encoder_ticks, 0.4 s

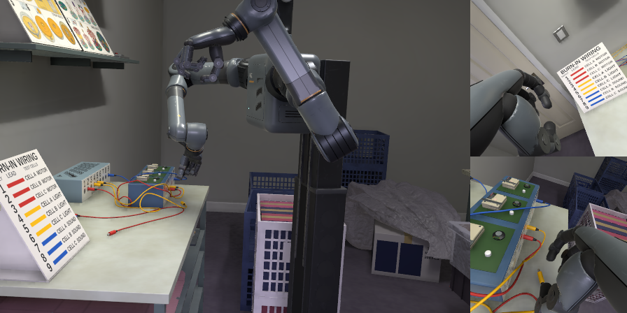R joints 77 56 -108 121 -114 94 31, 337 -226 931, 33 -9 -94, -43 -90 -6, 21, tips 17 21 107, 26 72 109, 6 44 75, -13 41 66. L joints -7 57 56 136 81 -99 12, 393 440 1297, 20 -2 -98, -97 11 -20, 10, tips 18 -28 107, 26 -65 109, 6 -44 75, -13 -40 67. Torso joints 769. Base. Camera 550 1567 1307, -22 -96 -16, -98 22 4
2925,2680,820,3428,750,3123,2396,21,17,21,107,26,72,109,6,44,75,-13,41,66,1965,2694,2688,3597,2970,925,2189,10,18,-28,107,26,-65,109,6,-44,75,-13,-40,67,769,0,0,2048

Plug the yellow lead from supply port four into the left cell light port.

3010,2705,779,3482,640,3084,2183,21,17,20,107,27,72,109,6,44,74,-13,41,66,1966,2694,2688,3597,2971,925,2189,10,17,-28,107,25,-65,108,6,-44,74,-13,-40,66,769,0,0,2048
